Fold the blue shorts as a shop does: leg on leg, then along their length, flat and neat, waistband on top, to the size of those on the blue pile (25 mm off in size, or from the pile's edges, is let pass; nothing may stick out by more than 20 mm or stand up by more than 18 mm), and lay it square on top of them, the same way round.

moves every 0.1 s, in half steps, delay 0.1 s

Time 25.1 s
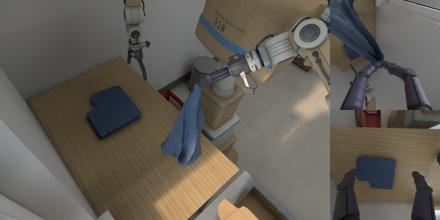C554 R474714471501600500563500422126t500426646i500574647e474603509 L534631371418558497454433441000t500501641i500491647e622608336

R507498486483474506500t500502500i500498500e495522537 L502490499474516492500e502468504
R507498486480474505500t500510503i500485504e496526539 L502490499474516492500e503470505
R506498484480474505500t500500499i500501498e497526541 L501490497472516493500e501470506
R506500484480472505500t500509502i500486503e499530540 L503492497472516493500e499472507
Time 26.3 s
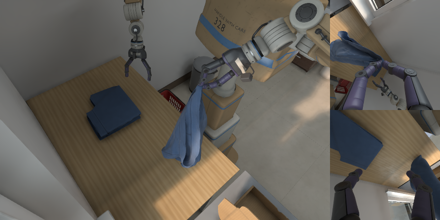C554 R476714458502592461595486473110t500436647i500562648e474618532 L534628368427567488432427502000t500501641i500491647e623587341

R506498484483474506500t500508500i500491501 L504492498475516494500e500470515
R505498482481474507500t500502499i500497499 L503490497472516493500e499468518
R507500481480474505500t500510501i500486502 L503492497472516493500e499470518
R507500481480474505500t500499500i500501499 L504492498474516492500e498472519
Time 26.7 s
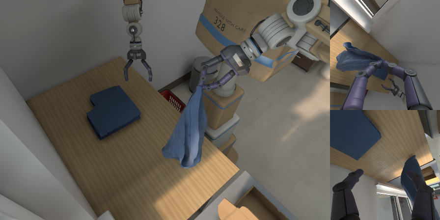C554 R477714454507586449599488493102t500440646i500559648e475620535 L533627367429568484430433525000t500501641i500491647e624581345

R505498482480474505500t500508501i500488501 L503490497474514492500e496478515
R505498482482474504500t500497499i500504498 L503492497474514492500e493480514
R505498482482474504500t500505500i500491500 L503492497472516493500e493482514
R505498482480472505500t500497499i500504499 L503490497473516495500e494484511
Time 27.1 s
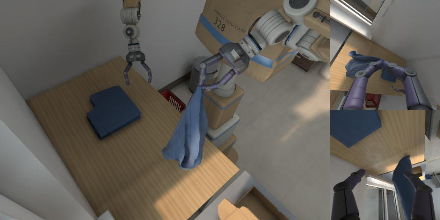C554 R477714450516579440599491514091t500445647i500552648e475623535 L533626366431569479430444544000t500501641i500491647e623575348

R507500481481472507500i500504499 L504492498474516492500e495482513
R506498480481474507500t500498499i500504499 L504492498474516492500e498478519
R507498481480474505500 L503492497472516493500e497482517
R505498482482474504500t500503500 L505492496472516493500e492488512
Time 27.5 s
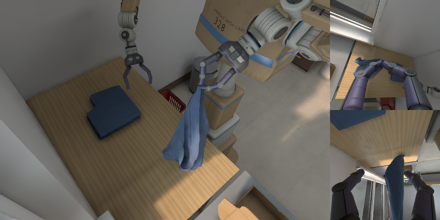C554 R478714445526571434594499535096t500443646i500556647e475626532 L533625365432568474434458563000t500501640i500491647e623571352

R504498480482474504500t500502500i500499500 L505492496472516493500i500546462e491490509
R505498478481474507500t500502500 L503492497475514494500
R506500480481474507500t500507501i500490501 L503492497475516494500
R505498482482476504500t500500501i500499500 L504492498475514494500e497488512
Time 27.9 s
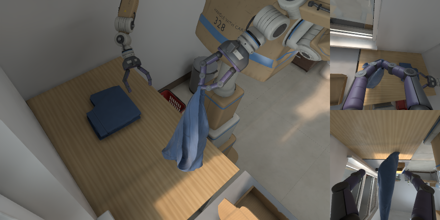C554 R479714441537562431585508552093t500445646i500555647e474629527 L533624364432566468440475576000t500501641i500491647e622568354

R504496489488486503500t500510501i500484500 L504494500483508497500e499488512
Rt500498499i500503499
R503498503500500500500t500498499
L504496500500500500500
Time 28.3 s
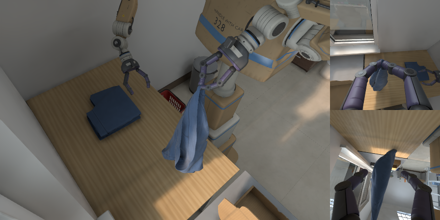C554 R479714438543557430578515561077t500452647i500545647e474632523 L533623363432564465445487583000t500501641i500491647e621566356

Ri500504500
hold
hold
hold
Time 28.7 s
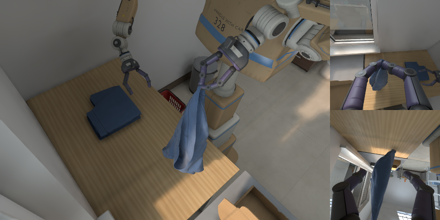C554 R480714439544557430578514561090t500447646i500553647e474632523 L533623363432564465445487583000t500501641i500491647e621566356

R504494500
L505496502
R504496500
hold
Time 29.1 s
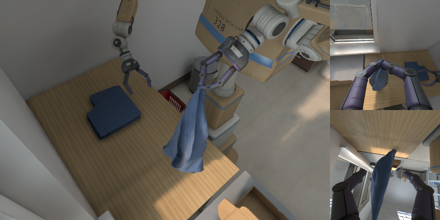C554 R480714438544557430578514561090t500447646i500553647e474632523 L533623363432564465445486583000t500501641i500491647e621566356

hold
hold
hold
hold
hold
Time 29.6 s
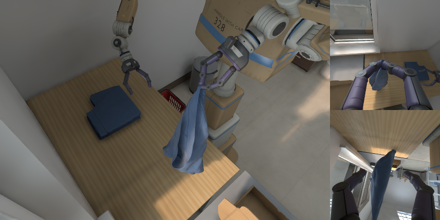C554 R480714438544557430578514561090t500447646i500553647e474632523 L533623363432564465445486583000t500501641i500491647e621566356

hold
hold
hold
hold
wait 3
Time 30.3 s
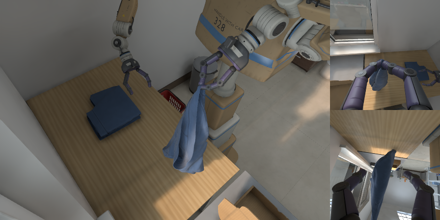C554 R480714438544557430578514561090t500447646i500553647e474632523 L533623363432564465445486583000t500501641i500491647e621566356

hold
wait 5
R499488489501490511500i500499500 L503498516504502500500
R496482478500480520500t500501500 L502496532509504500500
R494478468498476525500 L501496539512506501500
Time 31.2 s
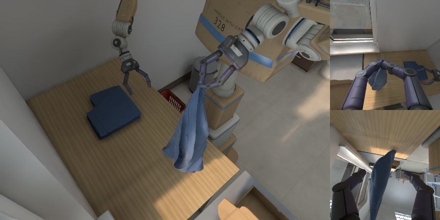C554 R479713437544559432574518564090t500447646i500553647e474631522 L533623366431565467446485583000t500501641i500491647e621566356

R496480469498476525500i500499500e496482458 L501496539512506501500
R495480469500476524500t500506500i500492500e497484455 L502496539510506502500
R496480471500476524500t500500501i500499500e498482453 L503496540510506502500
R497480470500476524500t500508500i500487500e503478454 L501496539512506501500
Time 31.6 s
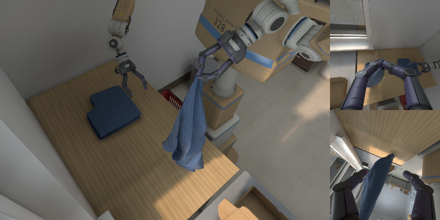C554 R478710430544567440557530576083t500450646i500549647e473626514 L532623374429566475450478583000t500501641i500491647e621566357

R496478469498476525500t500498500i500501500e502480453 L501496539512506501500
R496480471498476525500t500499500 L500498538512504501500
R496480471498476525500t500497500i500505500 L501498539512504501500
R496480471500476524500e509484454 L501496539512506501500
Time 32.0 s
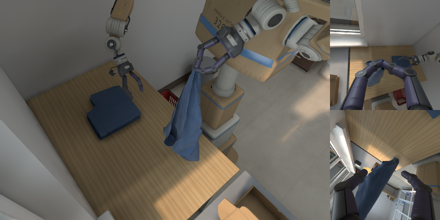C554 R476706424542574447536540584081t500450646i500548647e474621505 L531623382428568483453470583000t500501641i500491647e619565358

R496480471500476524500t500501500i500501500e512486455 L502496539510506502500
R497480470500476524500i500499500e513482452 L501496539510506502500
R498480472500478524500t500502500e514478454 L501496539512506501500
R496478471498478525500t500501500e516482458 L500496538512504501500
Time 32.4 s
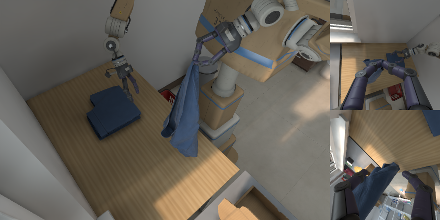C554 R475703418537580454513545588082t500451646i500549647e475617496 L530623391427568492456463582000t500501641i500491647e618565359

R497480470498476525500e515486456 L501496539512504501500
R509488472498476519500 L501498539512506501500
R520490471498476514500 L501496539512506501500t500478486
R525490473497474512500t500505500i500492500 L501496539510506502500
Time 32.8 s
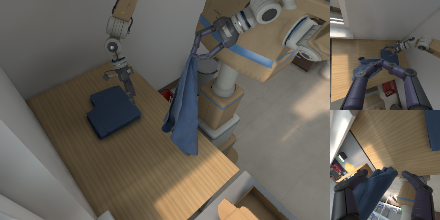C554 R475700411532585458491547588080t500451646i500548647e478613488 L530623399426568500459456580000t500501641i500491647e616565359

R528490470494474511500t500499500i500499500 L499496540512506501500
R529490471496474511500t500507500i500489500e519510460 L499496540512506501500
R527490472496474511500t500499500i500503500e524508460 L499496540512504501500
R527492472496474511500 L501496541511504504500
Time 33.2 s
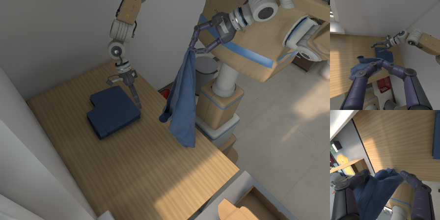C554 R480699405533587462470547583070t500455646i500542647e482613481 L529623407426567508463449578000t500501641i500491648e613565360

R526492470494476511500 L501496539511506504500
R527490472496476511500 L501498539512506501500t500478485
R526490470496474511500i500501500 L500498538511506499500e486504504
R527492472496476511500 L500496524507504501500
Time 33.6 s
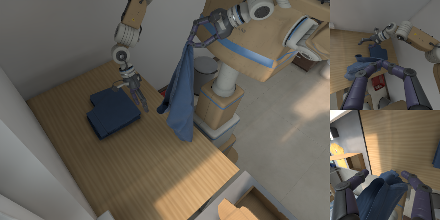C554 R485697398533588466452547574077t500453646i500547647e487612473 L528623416426565516466443575000t500501641i500491648e610566361

R529492471494476511500 L502496510
R527490472494474511500
R527490472496474511500t500501500i500499500
R527490472496474511500t500505500i500493500e539516460
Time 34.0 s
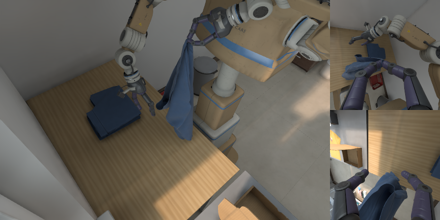C554 R490696392532589469435545561077t500453646i500547647e493612466 L528623417425564518467441574000t500501641i500491648e609565361

R526492475496476511500t500501500i500499500e539518464
R516494486496486506500t500499500e526516479
R506494499 L502496504
hold
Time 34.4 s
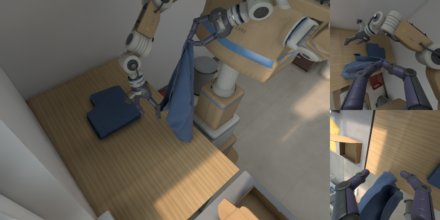C554 R494695387531591471425542551074t500454646i500545647e499613460 L528623417425564518467441574000t500501641i500491648e609566361

hold
hold
hold
R503498505 L502496504
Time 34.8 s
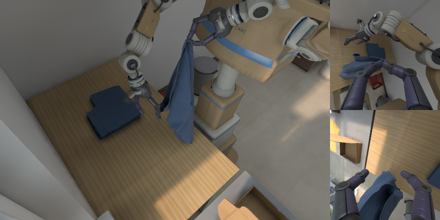C554 R494695387531590471425542551076t500453646i500546647e499613460 L528623417425564518467441574000t500501641i500491648e609566361

R502498508
L500498504
hold
hold
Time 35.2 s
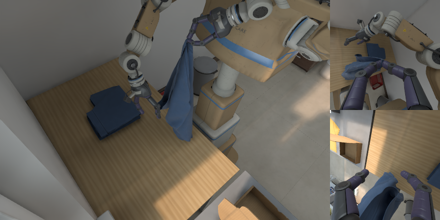C554 R494695388531590471425542551076t500453646i500546647e499613461 L528623417425564518467441574000t500501641i500491648e609566361

hold
hold
hold
hold
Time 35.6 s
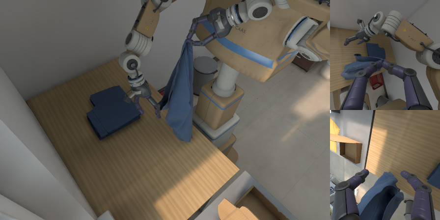C554 R494695388531590471425542551076t500453646i500546647e499613461 L528623417425564518467441574000t500501641i500491648e609566361

hold
hold
hold
hold
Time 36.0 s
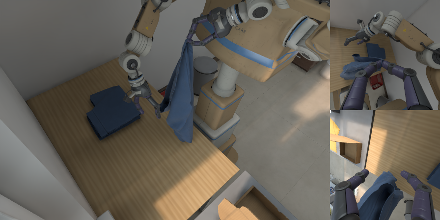C554 R494695388531590471425542551076t500453646i500546647e499613461 L528623417425564518467441574000t500501641i500491648e609566361

hold
hold
hold
hold
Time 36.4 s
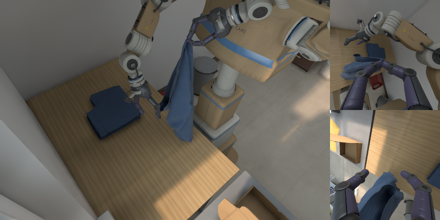C554 R494695387531590471425542551076t500453646i500546647e499613461 L528623417425564518467441574000t500501641i500491648e609566361

hold
hold
hold
hold
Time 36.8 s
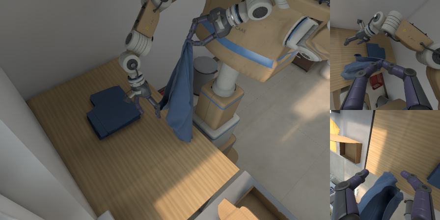C554 R494695388531590471425542551076t500453646i500546647e499613461 L528623417425564518467441574000t500501641i500491648e609566361

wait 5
R505502515504500498500i500499500
R507508525506502495500t500508499i500488499
R508512527507502492500t500504500i500496500
R506512528507502492500t500505500i500495500
R507512530506502493500t500505500i500498500
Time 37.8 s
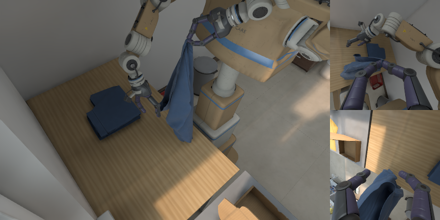C554 R495697391534590474427543553064t500458646i500539646e498614461 L528623417425564518467441574000t500501641i500491648e609566361

R507512530507502492500t500508499i500487498
R507512530507502492500t500504500i500495500
R509512529507504492500t500505500i500495500 L503496503
R508512527507504492500t500504501i500498501
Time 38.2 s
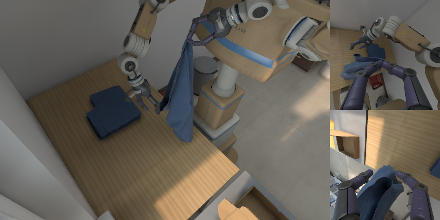C554 R495701396538590478430544556051t500465645i500532646e496615463 L528623418425564518467441574000t500501641i500491648e609566361

R506512528507502492500t500505500i500496500
R506512528506502493500t500505500i500495500
R508510527506502493500t500505499i500494499
R507506519t500516496i500478494
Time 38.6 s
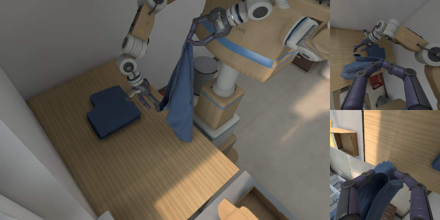C554 R496704401543588482434545560043t500469646i500529646e494617465 L528623417425564518467441574000t500501641i500491648e609566361

R504500509501500497500t500506499i500492498
Rt500498501i500504501
hold
hold
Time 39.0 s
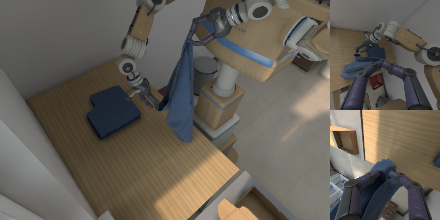C554 R497705403545588483435545561024t500478645i500518644e494618465 L528623418425564518467441574000t500501641i500491648e609566361

hold
hold
R508498512
R514500520t500501500i500499500
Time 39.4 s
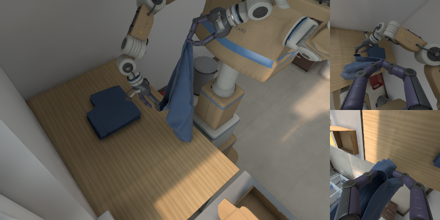C554 R497705403545588483435545561037t500473646i500526646e494618465 L528623417425564518467441574000t500501641i500491648e609566361

R517502523t500500501i500500501
R517502523t500499500
R517502523t500499500
R517500523t500500499
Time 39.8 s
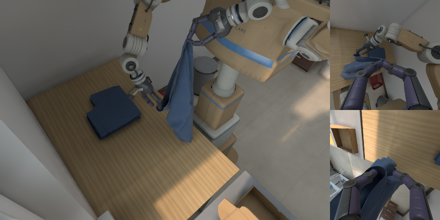C554 R500706407545588483435545561037t500473646i500527647e490616469 L528623418425564518467441574000t500501641i500491648e609566361

R516500521t500501500
R516500519
R511500515
hold
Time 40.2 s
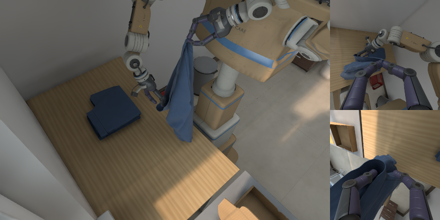C554 R503706411545588483435545561037t500473646i500527647e487614473 L528623418425564518467441574000t500501641i500491648e609566361

hold
Ri500498500
Rt500508498i500487496
Rt500503500i500497500
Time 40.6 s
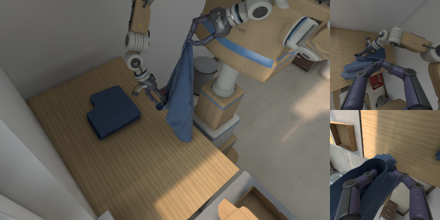C554 R503706411545588483435545561036t500474646i500526647e487614473 L528623418425564518467441574000t500501641i500491648e609566361

Rt500511497i500484495
Rt500501501i500501501
Rt500508498i500488497
Rt500500502i500502503
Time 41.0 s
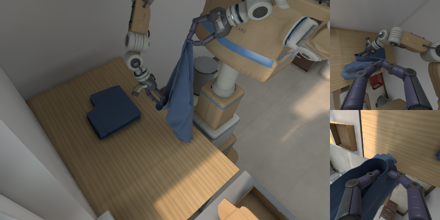C554 R503707411545588483435545561016t500482644i500515644e487614473 L528623418425564518467441574000t500501641i500491648e609566361

Rt500509497i500486495
Rt500521490i500471484
Rt500531482i500459471
Rt500526485i500466475
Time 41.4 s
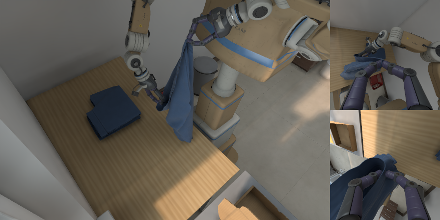C554 R503707411545588483435545561000t500489643i500506642e487614473 L528623418425564518467441574000t500501641i500491648e609566361

Ri500465475
Rt500525485
Ri500464474
hold
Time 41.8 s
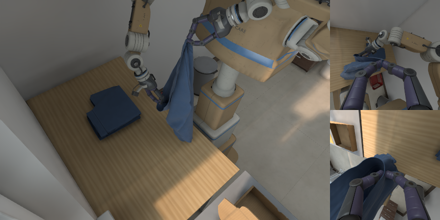C554 R503707411545588483435545561000t500491643i500507642e487614473 L528623418425564518467441574000t500501641i500491648e609566361

hold
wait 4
R503496501
hold
R503498501
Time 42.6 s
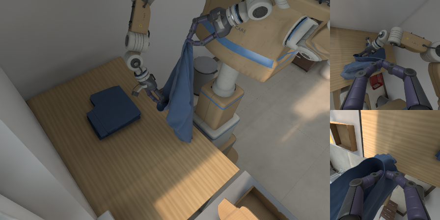C554 R503706411545588483435545561000t500491643i500506642e487614473 L528623418425564518467441574000t500501641i500491648e609566361

R503498501
hold
hold
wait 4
R492484510496502502500 L503498488497498499500
